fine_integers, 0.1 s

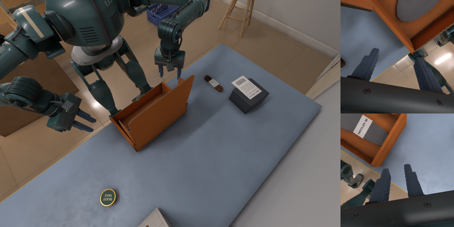R 439 -269 939, 31 30 -90, 71 -70 0, 26. L 441 103 916, 0 0 -100, -80 -60 0, 64. Base. Camera 815 -220 1476, -36 31 -88, 66 75 -1
43929,-26894,93932,-26869,-11204,-6144,2578,44066,10294,91593,-28067,14036,-12,6359,0,0,0

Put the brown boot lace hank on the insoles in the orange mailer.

43943,-26905,93911,-26875,-11203,-6139,2578,45387,14609,89593,-29282,11281,-7,6060,2,0,-1
